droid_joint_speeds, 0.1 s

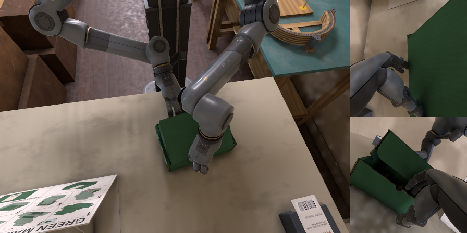R joints 15 48 -78 115 -40 -65 97, 426 -64 884, 37 3 -93, 92 11 38, 62, tips 17 7 124, 27 86 125, 6 86 125, -16 87 121. L joints 48 8 -50 64 33 -81 3, 595 -5 901, -21 44 -87, -63 63 46, 93, tips 17 9 123, 28 -100 125, 6 -102 125, -18 -102 121. Torso joints 771. Base. Camera 776 -147 1520, -45 10 -89, 20 98 1

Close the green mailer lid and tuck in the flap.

[0.03, -0.06, 0.00, -0.14, -0.03, 0.10, 0.03, 0.35, 0.000, 0.000, 0.000, 0.000, 0.000, 0.000, 0.000, 0.000, 0.000, 0.000, 0.000, 0.000, -0.10, 0.08, 0.06, 0.10, 0.00, 0.03, 0.06, 0.07, -0.006, -0.012, 0.001, 0.001, -0.015, 0.006, 0.000, 0.000, 0.000, 0.000, 0.000, 0.000, -0.001, 0.000, 0.000, 0.00]
